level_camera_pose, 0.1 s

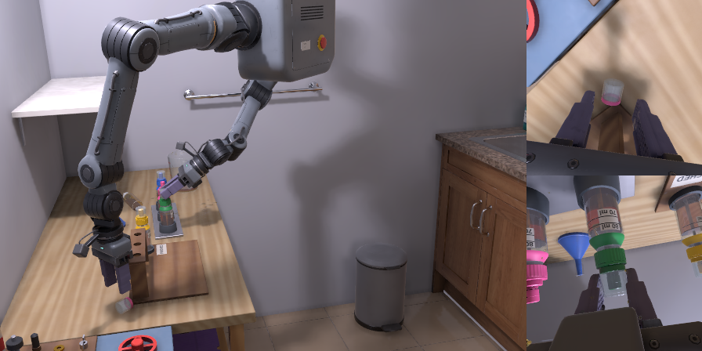R -331 576 1612, -81 56 -17, 20 0 -98, 29. L -370 637 1142, 3 100 3, -77 0 64, 46. Base. Camera 717, -1 31 95, 100 3 0
R417644653419556483520500402029 L408659535503600503423500564046 B500500500

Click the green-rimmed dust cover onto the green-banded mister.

R418646653420558483521500402000
